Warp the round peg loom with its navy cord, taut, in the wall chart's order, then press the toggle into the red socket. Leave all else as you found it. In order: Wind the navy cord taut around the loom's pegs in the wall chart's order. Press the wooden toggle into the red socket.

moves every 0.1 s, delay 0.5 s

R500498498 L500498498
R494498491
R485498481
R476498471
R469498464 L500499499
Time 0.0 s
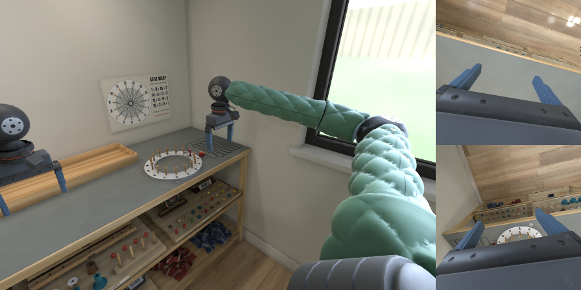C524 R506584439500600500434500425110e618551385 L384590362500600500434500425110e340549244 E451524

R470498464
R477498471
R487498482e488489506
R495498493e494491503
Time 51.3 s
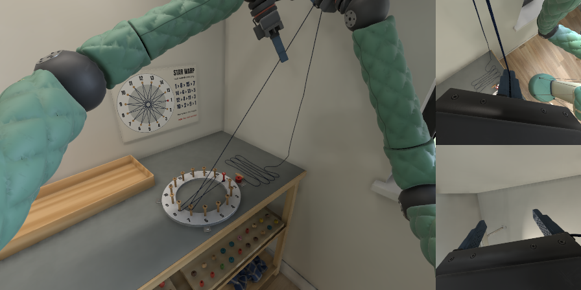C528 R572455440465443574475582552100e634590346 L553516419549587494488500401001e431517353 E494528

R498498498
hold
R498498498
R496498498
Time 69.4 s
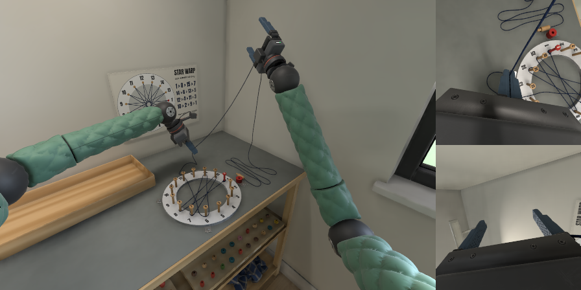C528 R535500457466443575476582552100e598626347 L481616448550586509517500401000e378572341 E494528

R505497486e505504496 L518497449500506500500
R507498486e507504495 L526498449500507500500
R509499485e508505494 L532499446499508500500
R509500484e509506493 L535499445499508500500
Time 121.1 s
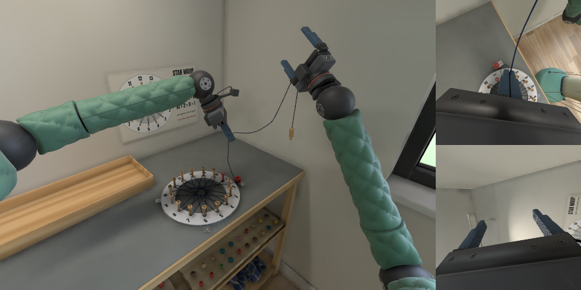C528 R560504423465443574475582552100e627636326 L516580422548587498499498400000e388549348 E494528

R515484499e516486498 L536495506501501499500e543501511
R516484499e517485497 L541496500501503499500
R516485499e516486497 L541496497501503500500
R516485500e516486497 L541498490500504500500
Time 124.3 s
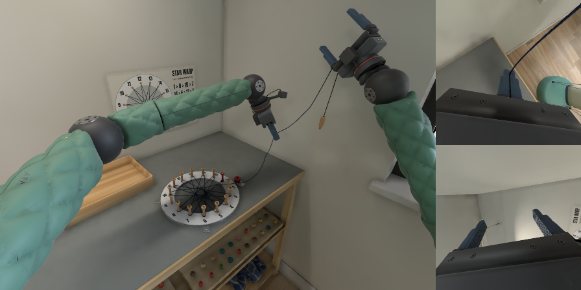C528 R587499422465443574475582552100e652625312 L560591431549587494489499401000e431555359 E494528

R490522499e489518492 L484521475
R486520499e485518496 L475517475
R481518500 L467512474
R473513501 L462508478
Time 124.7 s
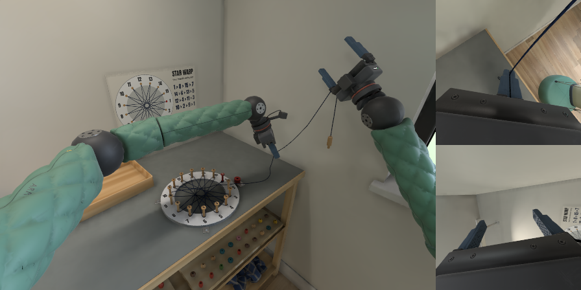C528 R588515420465443574475582552100e651635303 L560607423548587493487499401000e426562359 E494528

R466510502 L461507483500499500500
R463506504 L460504491500498500500e468506490
R461503506 L457502496499497500500e468504489
R460499507 L457496499499497500500e468501488
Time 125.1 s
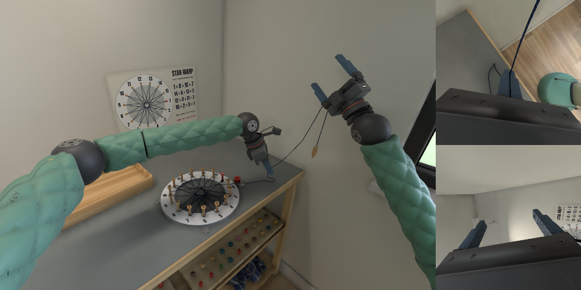C528 R583525420465443574475582552100e645643300 L550616413548587493487500401000e411567356 E494528

R460497506 L458492499500497500500
R460496505 L458491497500497500500
R462496504 L460494496500497500500
R464496504e462505516 L465496497
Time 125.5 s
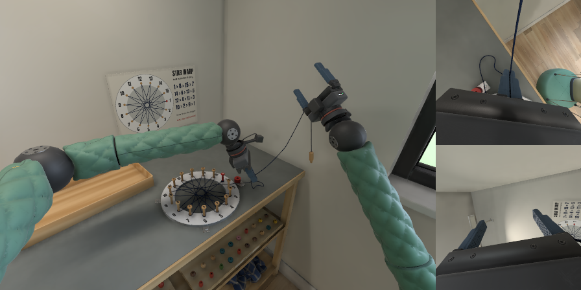C528 R568528422465443574475582552100e630651307 L533619408549587495490500400000e394568351 E494528

R468496504e465504513 L473497497500499500500
R480497502e479502508 L485498498
Re493501503
R501499499
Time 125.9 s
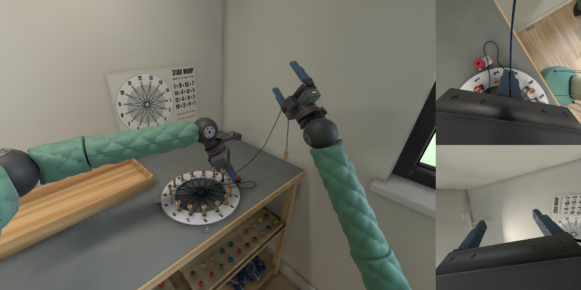C528 R551527425465443574475582552100e614654316 L515616408549587497495500400000e380567344 E494528

hold
L500498499
hold
hold
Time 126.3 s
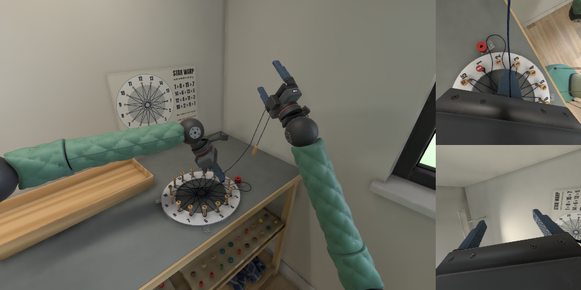C528 R542527427465443574475582552100e605656320 L508616407549587498496500400000e374567341 E494528

hold
hold
hold
hold
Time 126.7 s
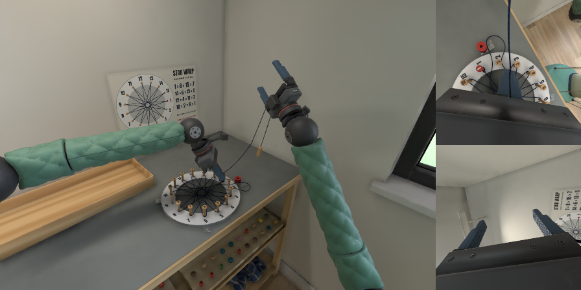C528 R542527427465443574475582552100e605655320 L508616407549587498496500400000e374567341 E494528

hold
hold
hold
hold
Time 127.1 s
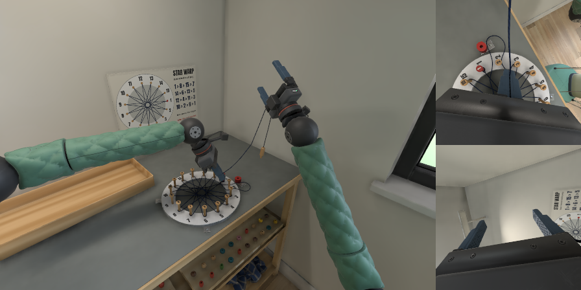C528 R543527427465443574475582552100e605655320 L508616407549587498496500400000e374567341 E494528

R496501498 L488493493500499500500
R492504496 L475488486
R487504494 L463482480500499500500e470492481
R483505493 L454478475500499500500
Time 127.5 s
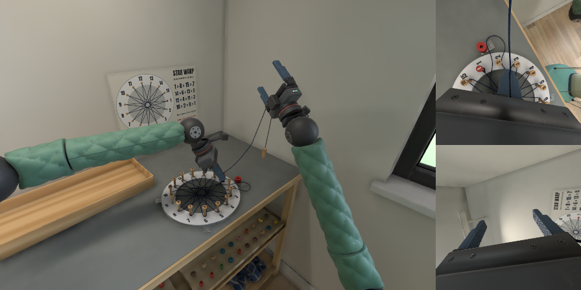C528 R543527427465443574475582552100e605655320 L508616407549587498496500400000e374567341 E494528

R479506491 L449475473500499500500
R475508488 L447477471500498500500
R471509487 L446482471e458495461
R470508486 L449488472499499500500e463495462
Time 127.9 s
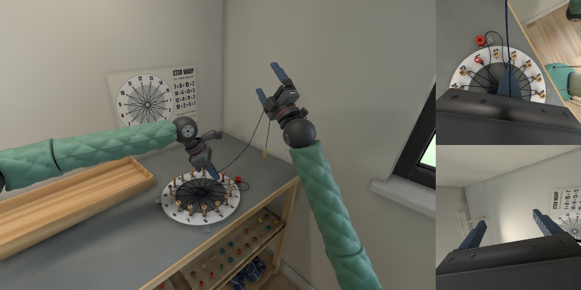C528 R540529426465443574475582552100e602657319 L499612402549587498497499400000e365564335 E494528

R471508486 L455492475
R474508487 L465495479499499501500
R479510490e475510489 L478504487
R484511492e480509488 L489515493
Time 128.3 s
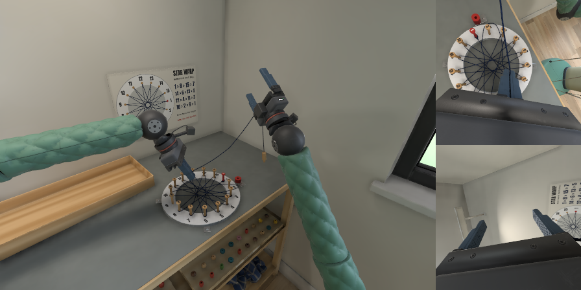C528 R530533422465443574475582552100e592663317 L477603390549587500500500400000e346560319 E494527

R487512494e485508489 L498527498500500500500
R490512497e489508491 L504534501
R492511500e491506493 L504532505
R493509503e492503496 L500523510500499500500
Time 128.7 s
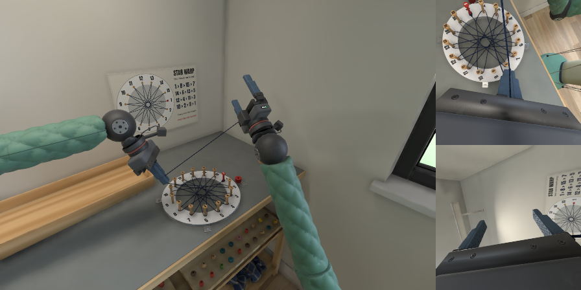C528 R518537417465443574475582552100e580668313 L461602382549587500502499400000e335560305 E494528

R494504506e494500501 L492511519500498500500
R496500509e496497506 L487503528501496500500
R501495511e500493511 L489497530501496500500
R507490513e505490514 L495495526500497501500
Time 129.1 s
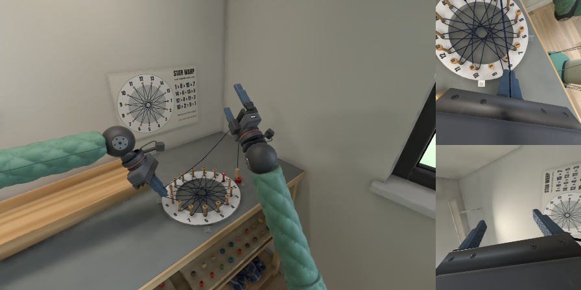C528 R513543416465443574475582552100e575672308 L461615383549587500501499400000e335565305 E494528

R515484512e513487517 L509492522
R521482511e520486518 L523489517
R525482508e524486516 L531493508501501500500
R526482506e526486514 L533499501501502500500
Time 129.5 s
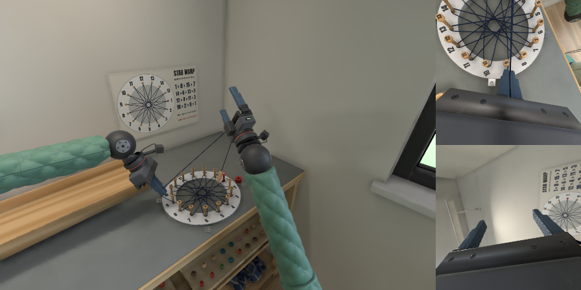C528 R511544420465443574475582552100e573671310 L457618393549587503506500400000e337567307 E494528

R524484503e525488510 L532504496500503500500
R523487502e524489507 L531506494500503500500
R520491500e519493503 L528506493500503500500
R515493499e515494502 L524505494
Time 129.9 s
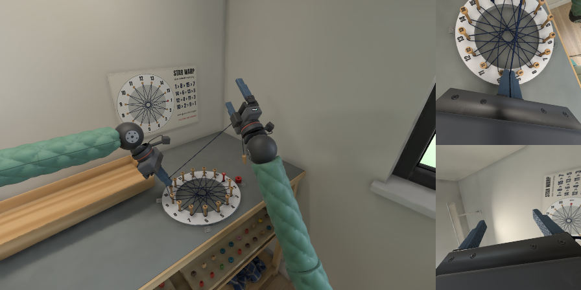C528 R518537425465443574475582552100e580665316 L464615401549587503507499400000e343565315 E494528

R509496499e509497502 L515501496
Re503498501 L506499498
hold
hold
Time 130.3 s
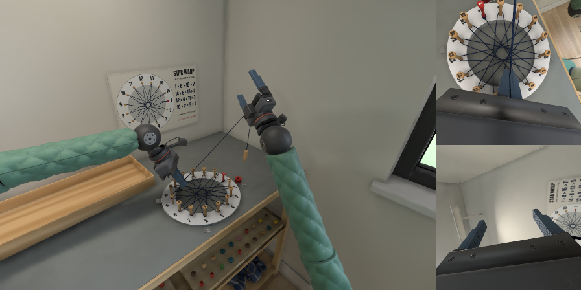C528 R527533426465443574475582552100e590661319 L477619399549587500502499400000e350567322 E494528

hold
R502498499
hold
hold
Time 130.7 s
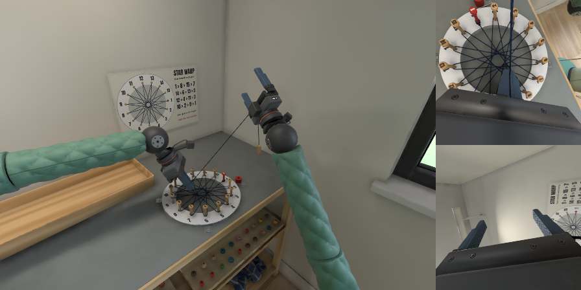C528 R529532426465443574475582552100e592661319 L480619398549587500502499400000e352567324 E494528

hold
hold
hold
R504495500 L499492499
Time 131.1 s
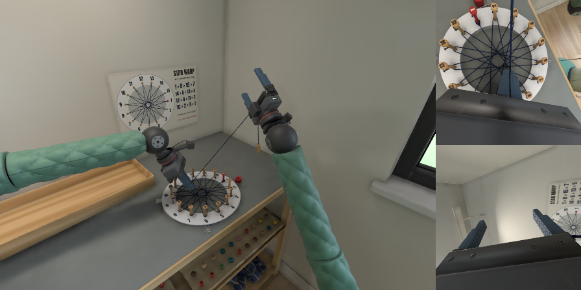C528 R529532426465443574475582552100e592661319 L480620398549587500502499400000e352567324 E494528

R506491501 L495487497
R507489501 L493486496
R506490500 L492486496
R506491500 L494490497
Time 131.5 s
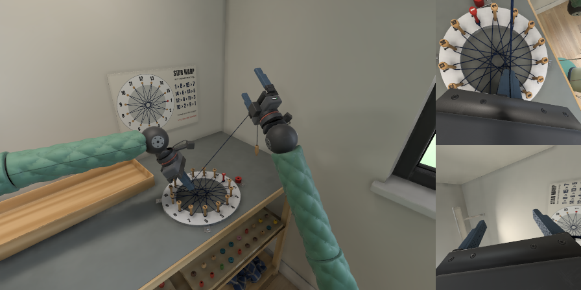C528 R529532426465443574475582552100e592661319 L480620398548587500502499400000e352567324 E494528

R505492500 L498494498500500500520
R504495500
L501497499
hold
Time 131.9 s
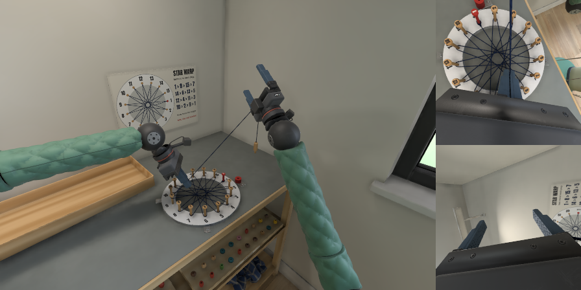C528 R531529427465443574475582552100e594658321 L477615397549587500502499400000e349566321 E494528

R501498499 L500497499501500500530
R502495499 L503486501
R504492500 L507472504500500500500
R506491500 L513457508
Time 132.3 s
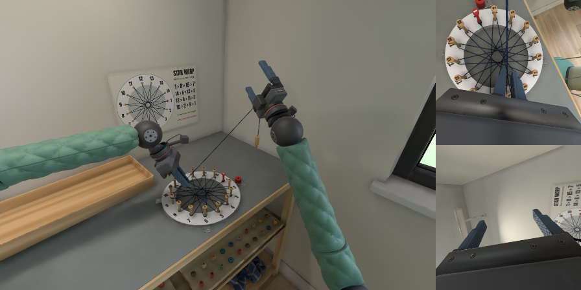C528 R532527427465443574475582552100e595657322 L476614397549587500502499400020e348565321 E494528

R507492500 L519448510500501500500e521478520
R506493500 L528446512500503500500
R505493500 L534450513500504500500
R504493500 L538460512500503500500
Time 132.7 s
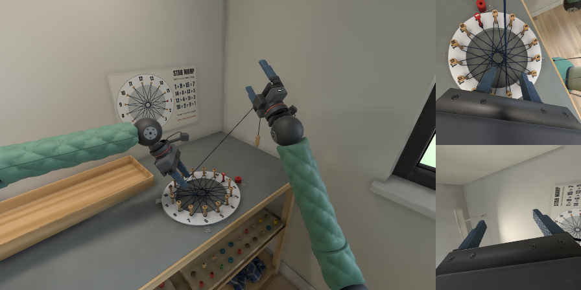C528 R533526428465443574475582552100e596656323 L477608398549587501502500400050e350563322 E494528

R504493500 L539473511
R504492499 L542481510500501500500e540489526
R504493499 L542486509
R503493499 L534486507
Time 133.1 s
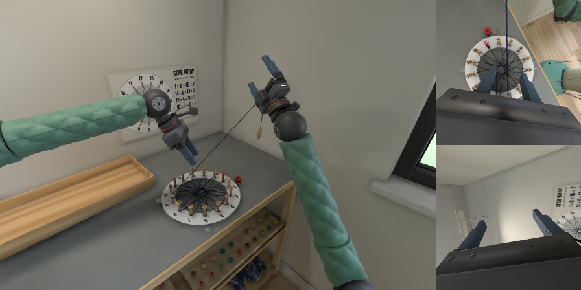C528 R535523428465443574475582552100e597654325 L488586403549587498498499400050e359553331 E494528

R503493499 L523487505501500500490
R501494499 L511490503
R501495499e502497502 L503495500500499500460
R500495499e502498502 L499498499500499500460
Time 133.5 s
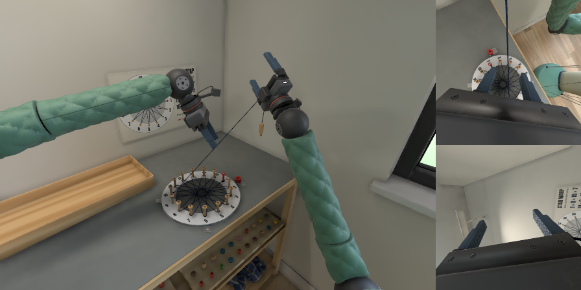C528 R536521428465443574475582552100e599652326 L506577408549587497496499400050e375547341 E494528

R501495499e502498502 L499498499501500499477
R501496500e502498502
R501495500e502497502 L499499499500500500500
Re502497501
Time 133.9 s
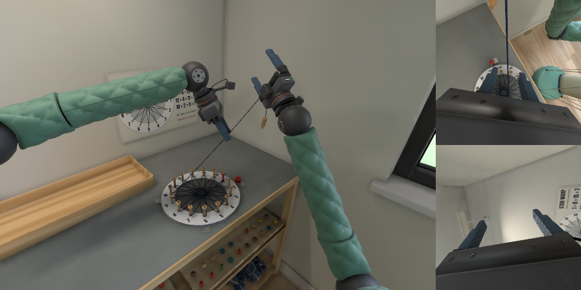C528 R537519429465443574475582552100e600651327 L512574410548588497497499400023e380545344 E494528

L500498498
hold
hold
hold
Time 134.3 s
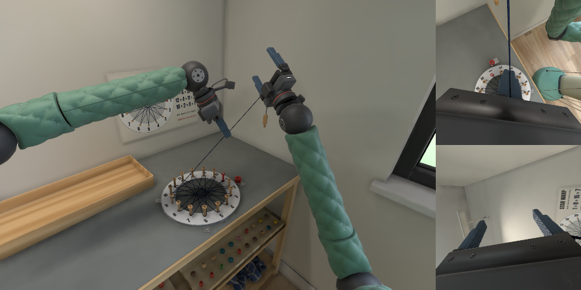C528 R538518429465443574475582552100e600650328 L512574410549587498497499400001e380545344 E494528

hold
hold
hold
hold
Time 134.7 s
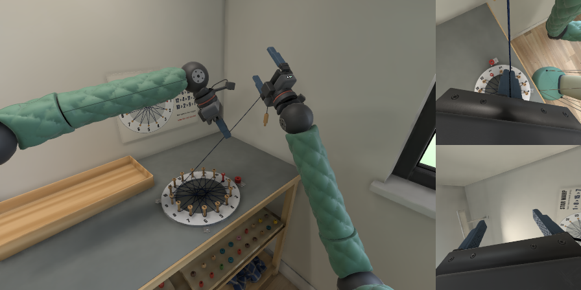C528 R538518429465443574475582552100e601650328 L512574410549587498497499400001e380545344 E494528

hold
R500509508 L500508509
R502521519 L501520520500499499500
R503533531501497500500 L503534531500497499500
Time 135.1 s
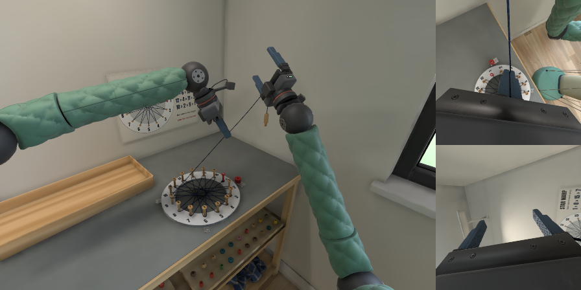C528 R538518429465443574475582552100e601650328 L512574410549587498497499400001e380545344 E494528

R502541538501494500500 L504542539500496500500e523525512
R502545540500493500500 L504545541501496500500e526525513
R501544535500493500500 L502544536501497500500e524526510
R497545525501492499500 L497546525501497500500e517527507
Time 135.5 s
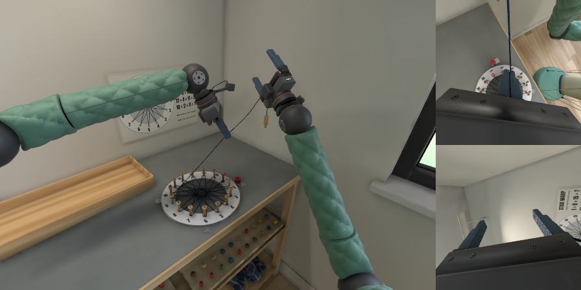C528 R538523433465443574475582552100e601651327 L512578415549587498497499400001e382548345 E494528

R494543513501492499500 L494544514
R494544504500493500500 L494544506
R495543500500493500500e518494490 L497544501
R500537496500493499500e524489491 L502537496
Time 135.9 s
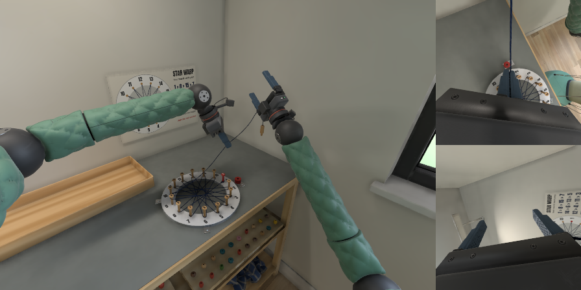C528 R539542450458442570470581550100e612648323 L514598431549587500502499400001e390557349 E494528

R506527491499493499500e528486491 L507526492500501500500
R513514482499493499500e533485489 L515515482500502500500
R518504473500493500500e539482485 L521505474500504500500
R520499469500492500500e539480484 L522501470500505500500
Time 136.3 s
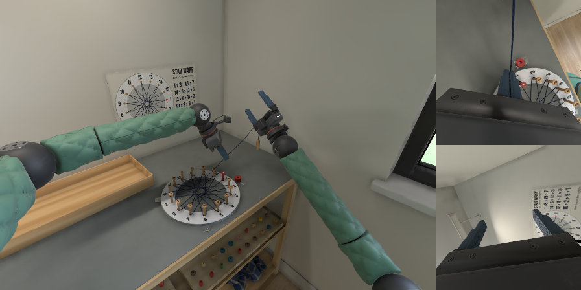C528 R537562454450441564464581547100e622646319 L512618436549587501504500400001e391567349 E494528

R518500470500492499500e537479484 L520500470500504500500
R513501474500493499500 L516501474500503500500
R510501478500493499500 L512502478500503500500
R505499487 L506501487
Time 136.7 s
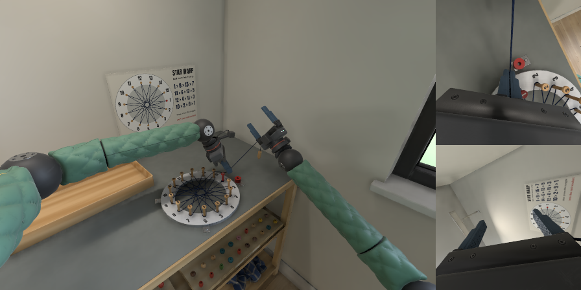C528 R543570447444442559460581542100e636642312 L519626429549587500500500400001e393571349 E494528

R502498495
hold
hold
hold
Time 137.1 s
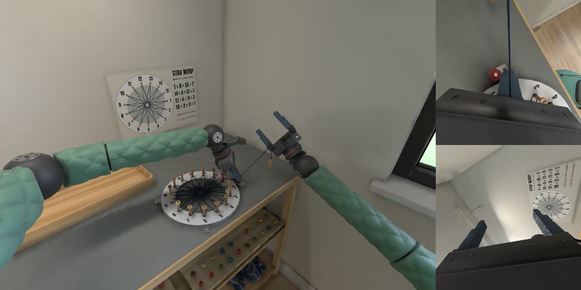C528 R549572436438442553456582537100e650635305 L526627419549587498495500400001e393572350 E494528

hold
hold
hold
hold
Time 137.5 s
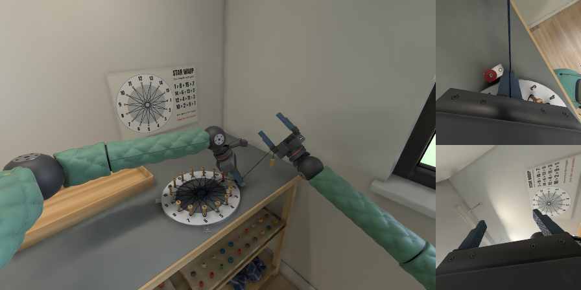C528 R550572435437443552456582537100e652633304 L526628417548587497495500400001e393572349 E494528

hold
hold
hold
hold
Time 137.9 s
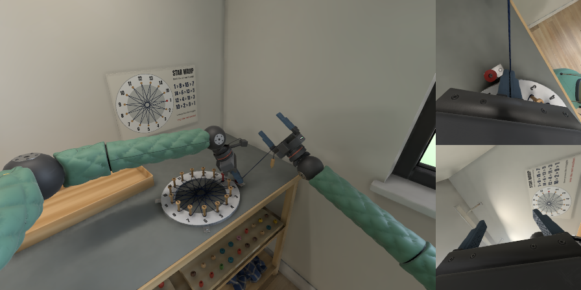C528 R550572435437443552456582537100e653633304 L526628418548588497495500400001e393572350 E494528

hold
hold
R493508501497491492500e516467514
R487519505493482485500e528439523
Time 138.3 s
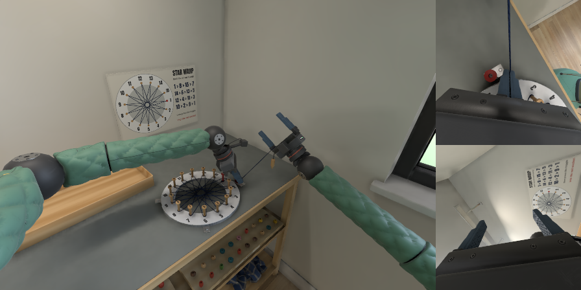C528 R550572435437443552456582537100e653633304 L526628418548588497495500400001e393572350 E494528

R489524506492479481500e523436526
R489526506491479480500e511446528
R489526506490481479500e500458529
R486528506490484478500e493466529
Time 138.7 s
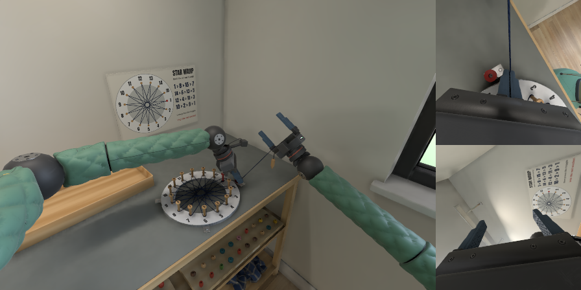C528 R549573435432446549458584533100e656628305 L526628418548588497495500400001e393572350 E494528

R484529508491489477500e488472529 L503498497
R482528509493494478500 L503500497
R480527509495498479500 L503501497
R480526509496500480500 L502502497
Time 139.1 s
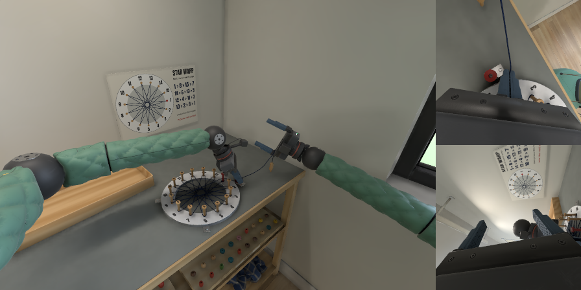C528 R544585438408474530476597511100e662605315 L526628417548588497495500400001e393572349 E494528

R481524509496501481500 L502503497
R481525509496500481500 L502503497
R482525509496500481500 L502503498
R483525510495502479500 L502502498
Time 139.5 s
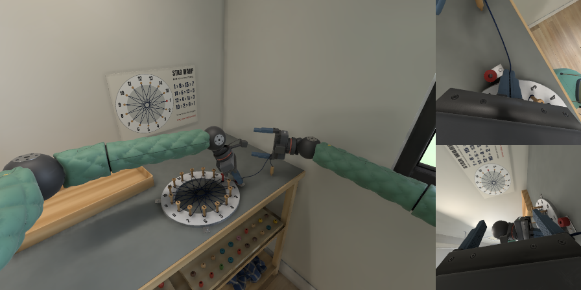C528 R536599442402508521507600498100e659592325 L526629417548588497495500400001e393572349 E494528

R485524511493504476500e471464532 L502501498500501499520
R489521511490508472500e469467530
R493518511489512469500e462467533
R494516513489515467500e453458536
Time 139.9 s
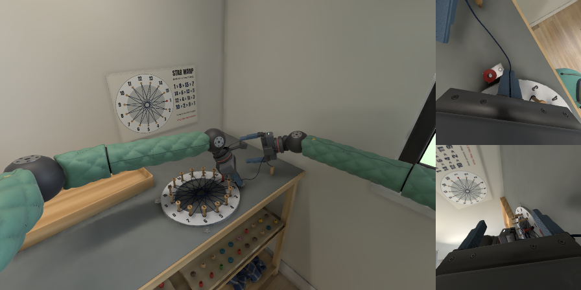C528 R528611447409535520535594493100e654580334 L526631417548587497495500400001e393573349 E494528

R494514513489515465500
R492509510487509465500
R492502506485503468486
R496488500487500474500
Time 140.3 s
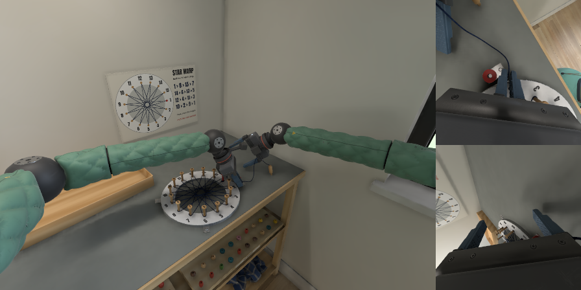C528 R523621452432570521566571475100e643563345 L526631417549587497494500400021e394574349 E494527

R503478495491496481460 L500495497500499500510
R510482491495485487460 L499485492
R513492490496473490475 L496474488e495490499
R516499490495466491500 L493466485e493486499
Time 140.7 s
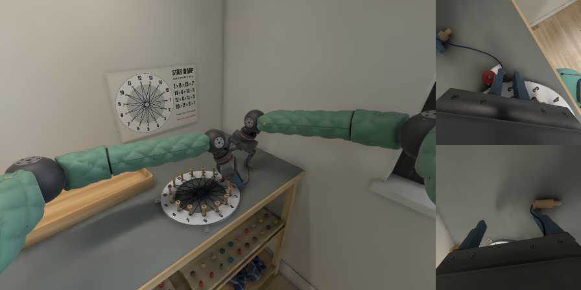C528 R521626458478597512586525456096e618544359 L526631417549587497494500400021e394574349 E494528

R516501491494463491500 L488464483500500500520e488488496
R518502491493463492500 L478466485e480489492
R518500491492463493500 L468469487500499500500e475489489
R519501490490463493500 L458469487499498500500e466490483
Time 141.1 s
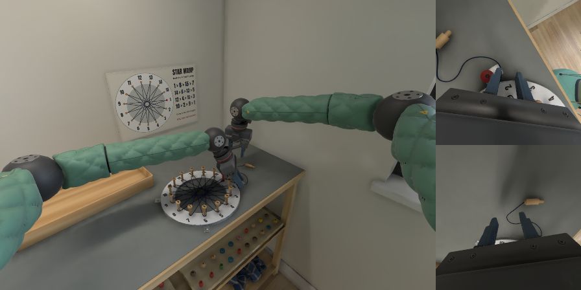C528 R525620455499600501597501475040e610538362 L526626414549587497495500400031e392571348 E494528

R518499490489462494500 L451466486499498500500e463489480
R518500491488464495500e491510504 L450466486500498500500e463491478
R518500492487466495500e489507504 L450466487500498500500e463492477
R516500493488470496500 L448466487500498500500e464491475
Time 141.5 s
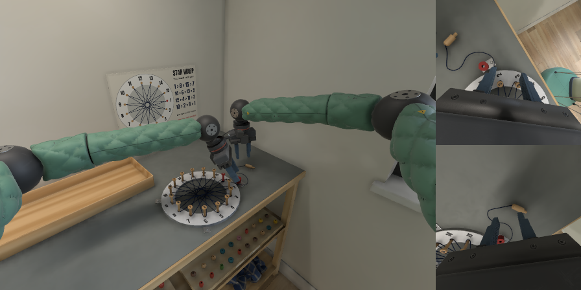C528 R533621452512599494595490530040e610538362 L517612408549587498496500400051e381563344 E494528

R511500494490478498500e489505504 L448466486499498500500e466491473
R506499496495489499500e490510505 L450467486499498500500e468491474
Re491510504 L451468487500498500500e470493474
L454468488500498500500e474493474
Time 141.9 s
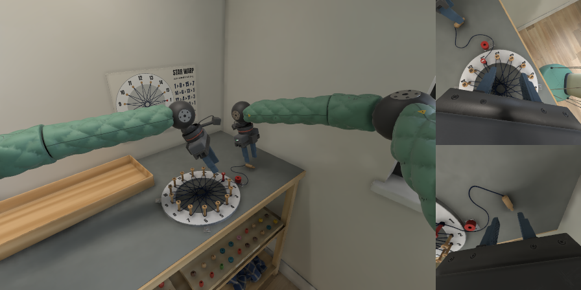C528 R542622449526596487564493577040e610537362 L496597403549587500499500400051e363556333 E494528

R500498499500500500500 L461473489499498500500
L471480492
L480486495500499501500
L491493497
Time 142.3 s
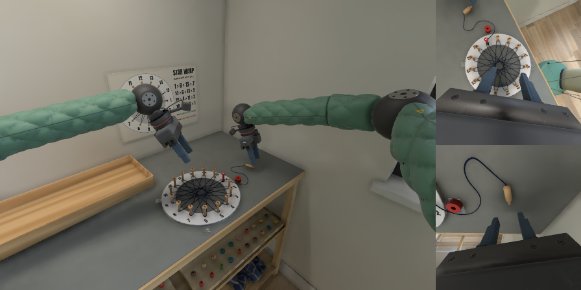C528 R545622447531594484546500589040e610537362 L474583397550587502503500400051e347551319 E494528

hold
hold
hold
hold
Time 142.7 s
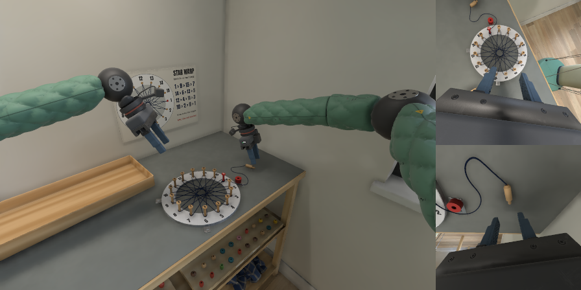C528 R545622448531594484546500589040e610537363 L460574394549587503505500400051e339548311 E494528

hold
R502499499 L502498499
R503499499
L502499499
hold
